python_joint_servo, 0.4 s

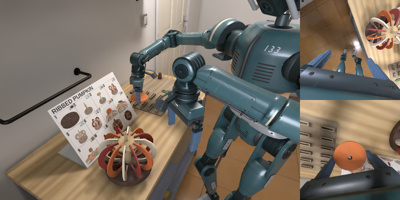R joints 57 71 -66 102 -102 84 57, 422 -382 165, 0 1 -100, 45 89 1, 95. L joints 91 29 -78 93 -89 102 -116, 477 109 327, 0 0 -100, 0 -100 0, 110. Torso joints 470. Base. Camera 734 462 719, -34 -77 -54, -91 41 -1
right.servo_j([0.991, 1.235, -1.159, 1.786, -1.772, 1.470, 0.988])
right.gripper.move(0.095)
left.servo_j([1.584, 0.513, -1.368, 1.625, -1.548, 1.779, -2.026])
left.gripper.move(0.110)
torso.move(0.470)
base.move(0.000, 0.000, 0.000)

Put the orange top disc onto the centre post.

right.servo_j([1.127, 0.923, -1.162, 1.671, -1.818, 1.636, 0.890])
right.gripper.move(0.085)
